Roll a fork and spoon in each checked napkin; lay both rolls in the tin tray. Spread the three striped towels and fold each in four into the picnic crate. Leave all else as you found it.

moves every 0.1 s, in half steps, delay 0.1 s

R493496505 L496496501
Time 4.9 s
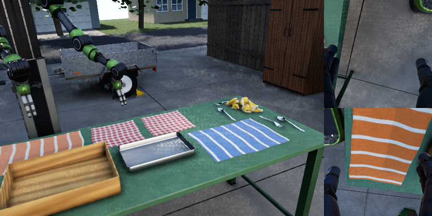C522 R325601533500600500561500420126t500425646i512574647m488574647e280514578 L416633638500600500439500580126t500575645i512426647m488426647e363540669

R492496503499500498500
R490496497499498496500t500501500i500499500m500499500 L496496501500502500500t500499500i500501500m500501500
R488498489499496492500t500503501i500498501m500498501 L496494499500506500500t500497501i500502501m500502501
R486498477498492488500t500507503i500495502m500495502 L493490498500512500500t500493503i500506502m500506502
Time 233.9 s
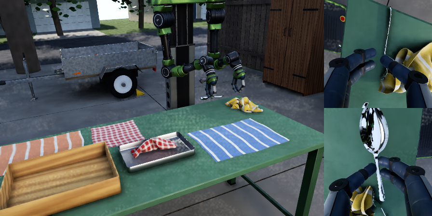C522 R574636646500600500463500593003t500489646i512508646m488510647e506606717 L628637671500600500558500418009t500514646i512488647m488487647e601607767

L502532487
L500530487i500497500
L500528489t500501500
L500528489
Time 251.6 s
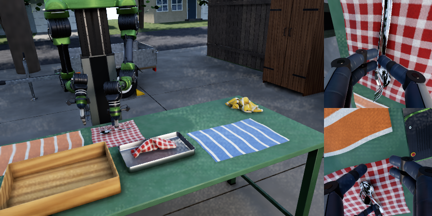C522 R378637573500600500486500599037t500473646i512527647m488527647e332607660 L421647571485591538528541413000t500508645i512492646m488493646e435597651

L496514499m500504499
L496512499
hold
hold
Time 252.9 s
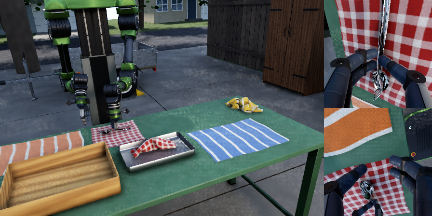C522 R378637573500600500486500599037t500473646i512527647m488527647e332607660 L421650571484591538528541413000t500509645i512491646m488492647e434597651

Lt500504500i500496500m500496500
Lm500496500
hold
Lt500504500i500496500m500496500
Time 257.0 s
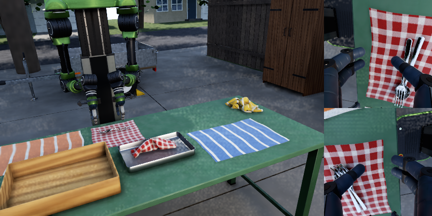C522 R391642585496599510467490594044t500469646i512530647m488530647e332607658 L427643597495599513537514408044t500531645i512470647m488470647e438607688

R512530521 L494526525
R503530514 L495528517
R498532511 L497530510
R498530507 L498530507
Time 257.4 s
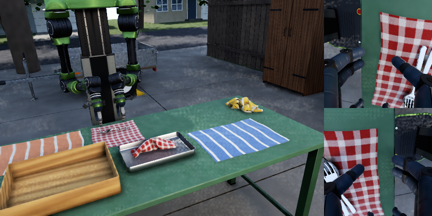C522 R394647589494599513463486592046t500468646i512531647m488530647e331607658 L426647602495599513537514408045t500532645i512469647m488469647e439607694

R499524504 L499526504
R499520503 L499520503
R499516503 L499516503
R498512501 L499512503
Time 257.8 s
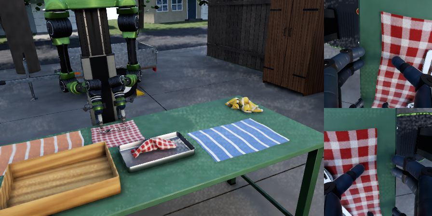C522 R394652590494599513463486592046t500468646i512531647m488530647e330607659 L426651603495599513537514408045t500532645i512469647m488469647e440607695

hold
R499506503500500500500
Rt500499500
hold
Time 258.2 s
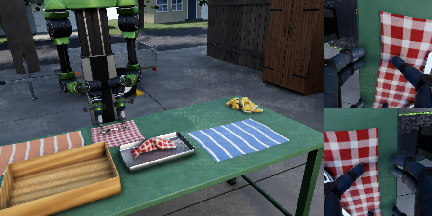C522 R394652589495599512463487592045t500469645i512531647m488530647e330607659 L426653603495599512537514408045t500532645i512469647m488469647e440607695

hold
R498504505 L499504504
R496504508t500498501 L496504508
R494504513 L494504513
R492504520 L491504518
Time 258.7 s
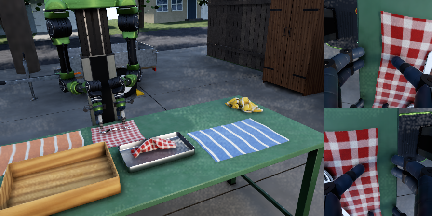C522 R394653590495599512463487592046t500468645i512531647m488530647e330607659 L426653603495599512537513408045t500532645i512469647m488469647e440607696

R490506525t500499500 L492504524
R488506527 L490504527
R487506530 L489504529t500500501
R487504530 L489504529
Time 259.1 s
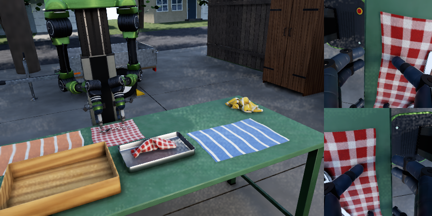C522 R393652593495599512463487592047t500466645i512531647m488530647e328606661 L424653606495599512537513408046t500532645i512469647m488469647e440607698

R487504530t500501501 L489504529
R487504528t500502501 L489504529
R487506528 L489504529
R487506530t500502500 L489504529
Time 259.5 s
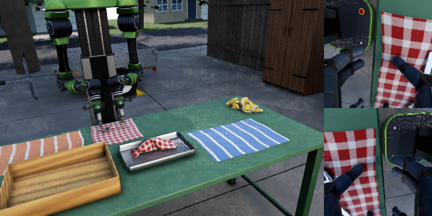C522 R391652597495599512463487592047t500467646i512531647m488530647e324606664 L423652610495599512537513408046t500533646i512469647m488469647e442606702

R487506530t500502500 L489504529
R487506530 L489504529t500499500
R488506527 L488504527
R490506525 L490504525
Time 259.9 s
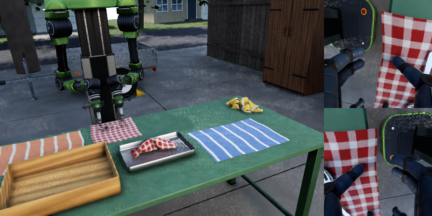C522 R389652601495599512463487592046t500468646i512531647m488530647e321605666 L421652614495599512537513408046t500533646i512469647m488469647e443606705

R490506520 L492504520t500499500
R493506515 L495504515
L497504510
Lt500499500
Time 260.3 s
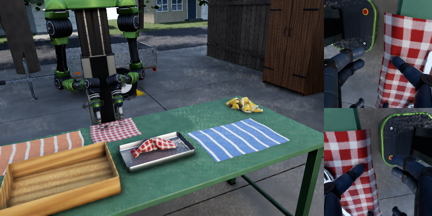C522 R388652604495599512463487592045t500468646i512531647m488530647e318604668 L420653617495599512537513408046t500532646i512469647m488469647e444606707

hold
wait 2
R498504505498500501500 L499502504497500499500
R498502505493500498500 L499502504492500496500
R496500506485500495500 L499500504485500493500
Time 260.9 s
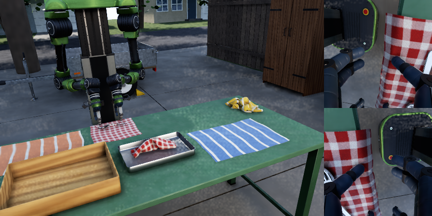C522 R388653604495599511463488592045t500468646i512531647m488530647e318604668 L420653617495599512537513408045t500532645i512469647m488469647e444606707

R498498505478500491500 L499496504478500491500
R498498505473500488500 L497496503473500488500
R499498504470500487500t500499500 L497496503468500488500t500501500
R499500504468500486500 L499502503468500486500
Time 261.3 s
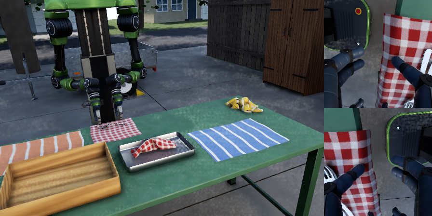C522 R388653604499600501462499593045t500469646i512531647m488530647e312602670 L420652617500600501538501407045t500531646i512469647m488469647e448605712

R499504503465500485500 L499504503466500487500
R499508503465500485500 L499508503466500487500
R499512503465500485500 L499510503463500485500
R501514502465500485500 L501514502463500485500
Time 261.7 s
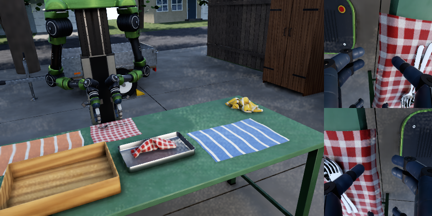C522 R388653604507598482463520591046t500468646i512531647m488530647e302599672 L420653617508598482537481409046t500532646i512469647m488469647e454603717

R500514500465498485500 L500514500465500485500
R500514500466498487500 L500514500466500487500
R500514500466500487500 L499514498468500488500
R502512499468500486500 L499514498468500488500
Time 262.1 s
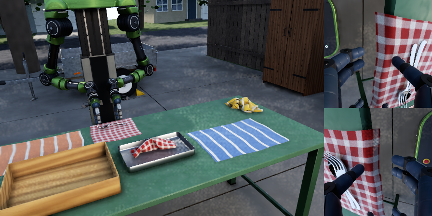C522 R388655604515592463465540585046t500468646i512531647m488530647e294596669 L420655617516591463535460415046t500532646i512469647m488469647e461601718

R501512497468500486500 L501512497468500486500
R502510495468500486500 L501510497466502487500
R504510492468500486500 L502510495468502486500
R506508492470500487500 L504510492471500489500
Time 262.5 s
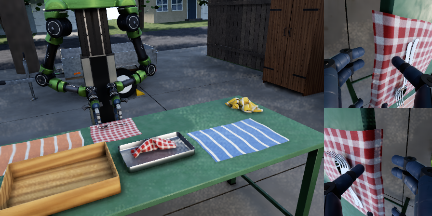C522 R388657603521582447469557576046t500468646i512531647m488530647e291595662 L420657616522581446531442425046t500532646i512469647m488469647e464601715

R506506492475500490500 L503508490478500491500
R506504492 L505504490485500495500
R505502490 L504502488
R504500488497500499500 L504500488
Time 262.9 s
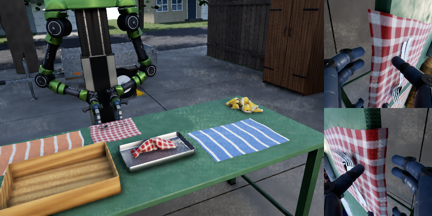C522 R389658601526572435473570566046t500468646i512531647m488530647e292596659 L421658614526572435527430434046t500532646i512469647m488469647e464601713

R505498485 L506498487
R506496487 L505498490
L504498492
R503498497 L502498495
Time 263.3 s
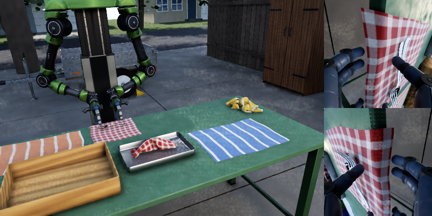C522 R390658599527571434474571566046t500468646i512531647m488530647e293596661 L422658612527571435527429434046t500532646i512469647m488469647e463601714

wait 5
R500500500
hold
hold
R500496500 L498494501
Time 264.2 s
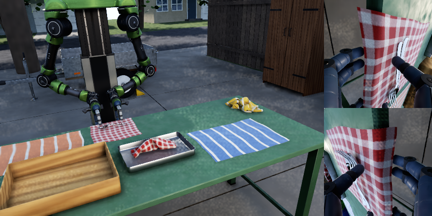C522 R390658598527571434474571566046t500468646i512531647m488530647e293596661 L422658611527571435527429434046t500532646i512469647m488469647e463601714

R501490502 L499490503
R501486502 L499486503
R499484503 L499484503
R499484503 L499484503
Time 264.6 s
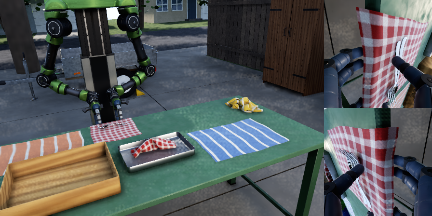C522 R391656598527571435474571566046t500468646i512531647m488530647e293596661 L422656611527571435527430434046t500532646i512469647m488469647e463601714

R498486505 L499484504
R498486507 L498486507
R496488508 L496488508
L498492505
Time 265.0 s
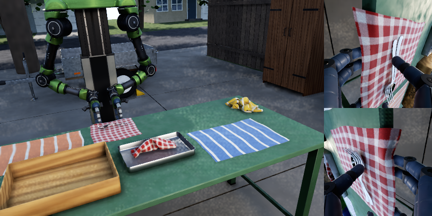C522 R390654599527571434474571566046t500468646i512531647m488530647e292596661 L422654612527571435527429434046t500532646i512469647m488469647e464601714

hold
R501498502 L501498502
hold
hold
hold
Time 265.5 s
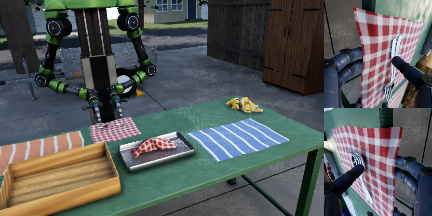C522 R390653599527571435474571566046t500468646i512531647m488530647e291595660 L422653613527571435527429434046t500532646i512469647m488469647e465601714

R499500503t500502499i500498499m500498499 L499502503t500499500i500501500m500502500
R498502505t500506499i500495499m500494499 L498502505t500495499i500504499m500505499
R498504505t500505500i500495500 L498504505t500495500i500505500m500506500
R498504507t500504500m500495500 L498504507t500492500i500508500m500505500
R498504507t500504500i500496500m500496500 L498504507t500496500i500504500m500505500
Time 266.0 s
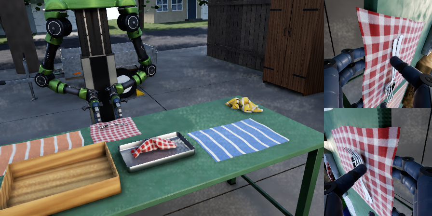C522 R390654600527571434474571566036t500473645i512527646m488526646e291595660 L421653613527571435527429434037t500528645i512473646m488474647e465601714

R498504507t500508500i500492500m500496500 L498504507t500495500i500507500m500505500
R498504505t500504500i500495500m500496500 L498504505t500495500i500504500m500505500
Rt500507500i500493500m500492500 Lt500492500i500508500m500508500
R499502503m500491500 L499502503t500496500i500504500m500505500
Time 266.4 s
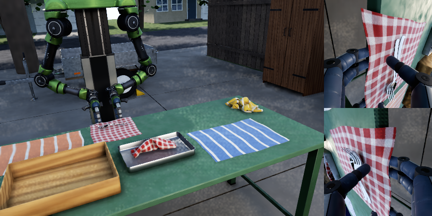C522 R389654601527571434474571566025t500479645i512521646m488521646e291595659 L421654614527571435527429434025t500521645i512480646m488480647e465601714

R499502504i500496500m500495500 L499502504t500496500i500504500m500505500
R498502505t500504500i500496500m500495500 L498502505t500496500i500504500m500505500
R499502504t500504500i500496500m500495500 Lt500496500i500504500m500505500
R499502503t500504500i500496500 Lt500496500i500504500m500505500
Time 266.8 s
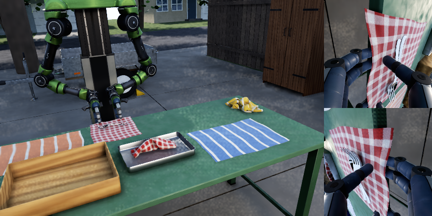C522 R389655601527571434474571566013t500484645i512515646m488514646e290595658 L421655615527571435527429434013t500516645i512485646m488486647e466601713

Rt500504500i500496500m500495500 Lt500496500i500504500m500505500
Rt500504500i500496500m500495500 Lt500496500i500504500m500505500
Rt500504500i500495500m500495500 Lt500495500i500505500m500506500
Rt500504500i500495500m500495500 L501500502t500495500i500505500m500506500
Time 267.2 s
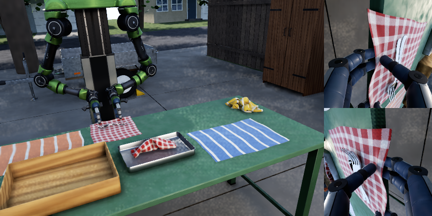C522 R389655602527571434474571566003t500489645i512511646m488508647e290595658 L421655615527571435527429434003t500511645i512490646m488492647e466601713

Rt500504500i500495500m500495500 Lt500495500i500505500m500506500
Rt500504500i500495500m500495500 Lt500495500i500505500m500506499
Rt500505500i500495500m500495500 Lt500495500i500505500m500505499
Rt500505500i500495500 Lt500498500i500505500
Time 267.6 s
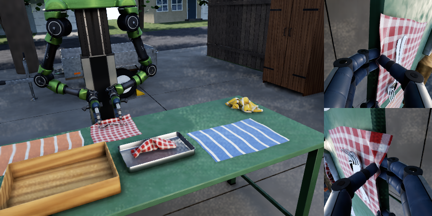C522 R389655602527571434474571566000t500492646i512505647m488504648e290595658 L421655615527571435527429434000t500508646i512495647m488495648e466601713

Rt500506500i500495500m500497499 Lt500494497i500503498m500506497
Rt500507497i500495498m500492497 Lt500488494i500508496m500511495
Rt500509496i500493497m500491496 Lt500483492i500511494m500515493
Lt500483492i500512495m500516493
Rt500509496
Ri500493497
hold
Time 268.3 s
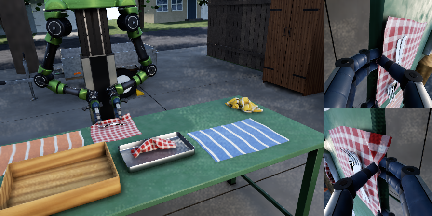C522 R389655602527571435474571566000t500493647i512504648m488504648e290595658 L421655615527571435527429434000t500507646i512496647m488496648e466601713

hold
hold
L502502499
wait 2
Lt500486493i500509495m500513494
Lt500490496i500506497m500509496
Lt500492497i500505498m500508497
hold
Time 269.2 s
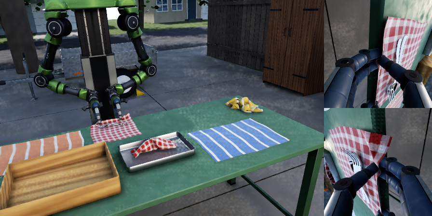C522 R389655602527571434474571566000t500493647i512504648m488504648e290595658 L421655615527571435527429434000t500507646i512496647m488496648e466601713

hold
hold
hold
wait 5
R502496499503500501500 L502494499503500501500
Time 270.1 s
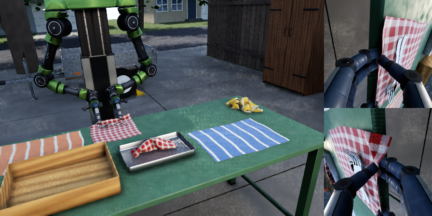C522 R389655602527571435474571566000t500493647i512504648m488504648e290595658 L421655615527571435527429434000t500507647i512496647m488496648e466601713

R501490497508500504500 L503490497505500502500
R503480490515500505500 L506480492515500505500
R505470485520500510500 L505472485522500507500m500509496
R508464480527500512500 L508464480527498512500
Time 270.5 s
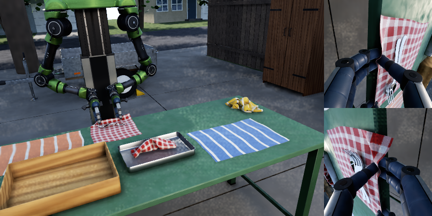C522 R389653601525575438472567569000t500494647i512504648m488505649e290595659 L421653614525574438528433431000t500507647i512496647m488495649e466600714

R509462478531500515500t500509496i500492497 L511462477530500513500t500491496
R510462475534500513500t500510495i500492496 L511464477532500514500t500490495i500507497m500510495
R510464475534500513500t500511495i500491496m500490495 L511466477534500513500t500489495m500511495
R510468475534500513500t500512495i500490496m500489495 L510470475534500513500i500508497m500512495
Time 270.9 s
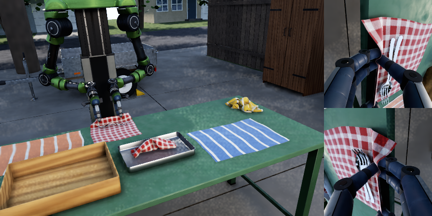C522 R391648598519586453468551580000t500494647i512504648m488504648e294596668 L423648611520586453532449420000t500507646i512496647m488495649e461601718

R510470475534500513500t500513494 L512472473532500514500t500488494i500509496m500512494
R512474473534502513500i500489495m500488494 L512476473533500516500t500487494m500513494
R512478473534502513500t500514493m500487494 L512478473535500515500t500486493i500510495
R512484473534502513500t500515492i500488494 L512484473534500513500t500485493m500514493
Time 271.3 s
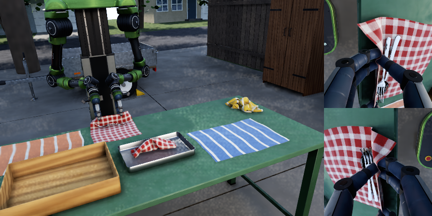C522 R392643594512595471466532588000t500494647i512504648m488504648e305600672 L424644607512595470536468412000t500507646i512496647m488495648e452603716

R510488473534500513500t500516492i500487494m500486493 L512488473534500513500t500485492i500511495m500515493
R512492473535500515500t500517492 L513494472534500513500t500484492
R512496473535500515500m500485493 L513496472535500515500i500512494
R512496473535502515500t500517491i500487493 L513498472534500513500
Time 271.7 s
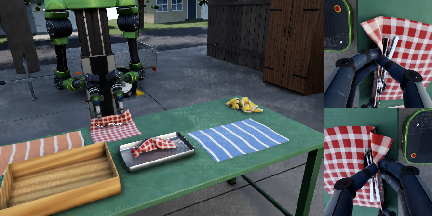C522 R394642590504599490464511593000t500494646i512504648m488504648e319604667 L426642603504599490538489408000t500506646i512496647m488496648e444606706

R512498473535502515500 L513496472534500513500
R511496471535502515500 L512498473534500513500
R511498471535502515500 L513498472534500513500
R511498471534502513500 L512500473535500515500
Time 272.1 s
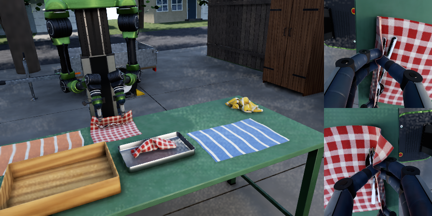C522 R396642585496599510465489593000t500494646i512504647m488504648e332607657 L428642598496599510538511408000t500506646i512496647m488496648e439607693

R511502471534502513500 L513502472535500515500
R511506471533502516500 L512506473534500513500
R511510471533502516500 L512512473534500513500
R512514473533502516500 L512518473534500513500
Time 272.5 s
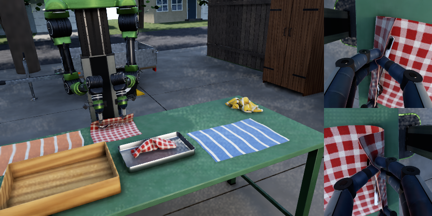C522 R398643581488595530468468589000t500494646i512504647m488504648e343606645 L429643594488595530536532412000t500506646i512496647m488496648e438606678

R512520473532502514500 L512524473534500513500
R510526475532502512500 L512530474532500512500
R509530478527500512500 L512534479527500512500
R505526483522500509500 L509532484520500510500
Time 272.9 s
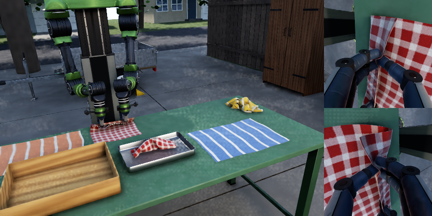C522 R399646577481586547472449581000t500494646i512504647m488504648e352603633 L431647589481586548532551420000t500506646i512496647m488496648e438603664

R502518489513500506500 L505524490513500506500
R501510496508500504500 L503514497507500502500
Ri500487494
R499500503500500500500
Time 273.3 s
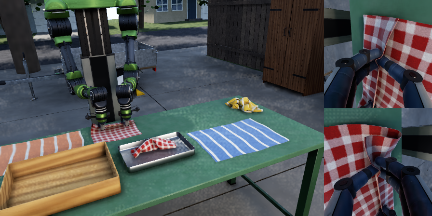C522 R400649575478581555474441577000t500494646i512504647m488504648e356601627 L432651588478581555530559425000t500506646i512496647m488496648e439600657

hold
hold
hold
hold
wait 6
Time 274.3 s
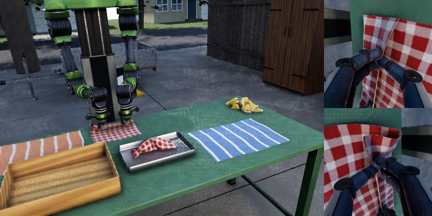C522 R400649575478581555474441577000t500494646i512504647m488504648e356601627 L432651588478581555531559425000t500506646i512496647m488496648e439600657

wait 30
Rt500515492i500488494m500487493 L501498502t500485492i500510495m500514493
Rt500509495i500493497m500492496 Lt500491495i500506497m500508495
R498498501t500495498i500506499m500506498 L501496502t500504498i500494499m500495498
Rt500499499i500503499m500503499 L499496503t500502500i500497500m500498499
Rt500490500i500512500m500512499 L499494503t500511500i500488500m500489499
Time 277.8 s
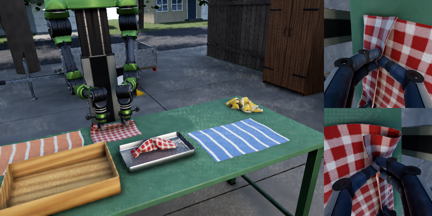C522 R400649575478581555474441577000t500492645i512505646m488506647e356601627 L432651588478581555531559425000t500508645i512494646m488494647e439600657

Rt500490500i500511500m500511500 Lm500489500
R501498502t500492500i500508500m500508500 Lt500507500m500492500
Rt500497500i500503500 Li500497500
hold
